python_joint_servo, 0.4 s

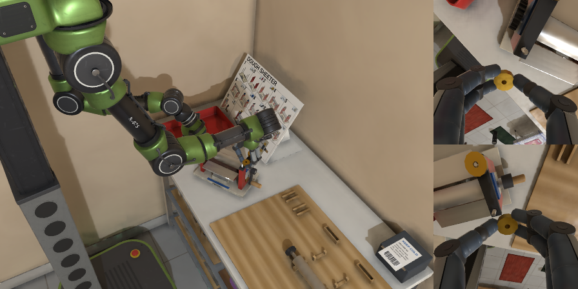R joints 6 16 77 39 -105 75, 544 -201 177, 0 0 -100, 26 -97 0, 16, tips 0 -17 144, 12 16 146, -12 16 146. L joints -34 -3 96 9 -54 165, 429 -35 152, 0 0 -100, 69 -73 0, 16, tips 0 17 145, 12 -15 146, -12 -18 146. Torso joints 831. Base. Camera -94 -996 1223, 39 61 -69, 84 -55 0
right.servo_j([0.100, 0.279, 1.340, 0.672, -1.839, 1.316])
right.gripper.move(0.016)
right.move_thumb(0.000, -0.017, 0.144)
right.move_index(0.012, 0.016, 0.146)
right.move_middle(-0.012, 0.016, 0.146)
left.servo_j([-0.601, -0.053, 1.676, 0.165, -0.942, 2.878])
left.gripper.move(0.016)
left.move_thumb(0.000, 0.017, 0.145)
left.move_index(0.012, -0.015, 0.146)
left.move_middle(-0.012, -0.018, 0.146)
torso.move(0.831)
base.move(0.000, 0.000, 0.000)

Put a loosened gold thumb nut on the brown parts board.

right.servo_j([0.276, 0.295, 1.157, 0.686, -1.596, 1.355])
right.gripper.move(0.001)
right.move_thumb(0.000, -0.005, 0.139)
right.move_index(0.012, 0.007, 0.143)
right.move_middle(-0.012, 0.007, 0.143)
left.servo_j([-0.625, -0.076, 1.528, 0.271, -0.777, 2.725])
left.gripper.move(0.002)
left.move_thumb(0.000, 0.005, 0.140)
left.move_index(0.012, -0.007, 0.143)
left.move_middle(-0.012, -0.006, 0.141)
